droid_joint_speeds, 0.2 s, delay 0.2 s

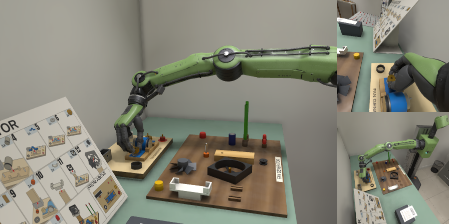R joints -49 97 29 63 121, 341 -731 61, 9 28 -96, 95 -30 0, 15, tips 13 31 124, 24 62 125, 6 60 124, -10 41 57. Torso joints 608. Base. Camera 1083 -176 428, -83 -48 -27, -49 87 -3

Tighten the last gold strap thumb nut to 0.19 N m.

[0.14, -0.11, 0.02, -0.05, 0.29, 1.00, 0.000, 0.000, 0.000, 0.000, 0.000, 0.000, 0.000, 0.000, 0.000, 0.000, 0.000, 0.000, 0.000, 0.000, 0.000, 0.00]
